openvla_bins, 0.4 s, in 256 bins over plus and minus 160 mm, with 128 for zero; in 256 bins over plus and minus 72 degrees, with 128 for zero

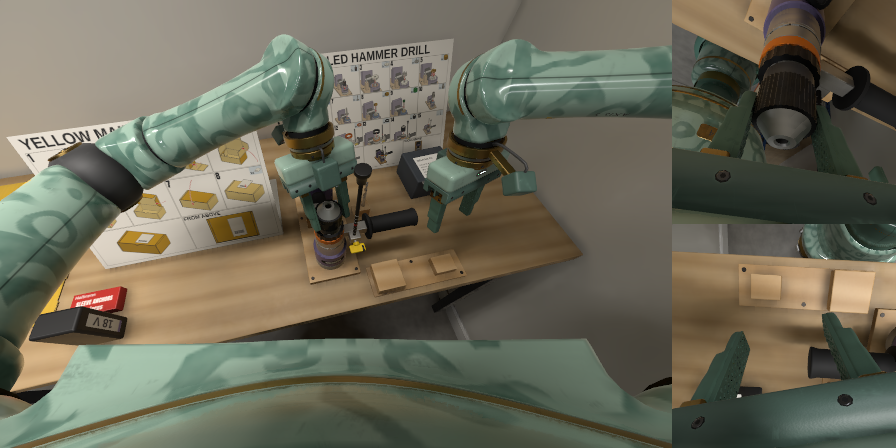R 202 -14 430, 11 67 73, -88 41 -25, 65. L -11 -14 424, 18 76 62, 87 -42 25, 47. Base. Camera 553, 0 -51 -86

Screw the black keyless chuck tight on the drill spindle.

128 128 128 128 128 128 150 129 127 129 128 109 97 144 128 128 128
